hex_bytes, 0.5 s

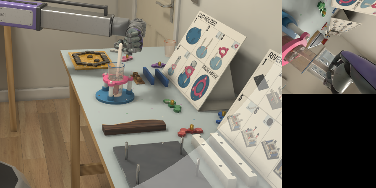R -57 471 1593, -71 2 -71, 71 0 -71, 0, tips 17 36 104, 19 58 104, 7 33 70, -8 29 64, -17 31 56. Base. Camera 659, 2 37 93, 100 -4 0

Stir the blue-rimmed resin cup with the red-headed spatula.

7F96BA92A800800800FFF800800800800800800800800800800800800800800800800800800
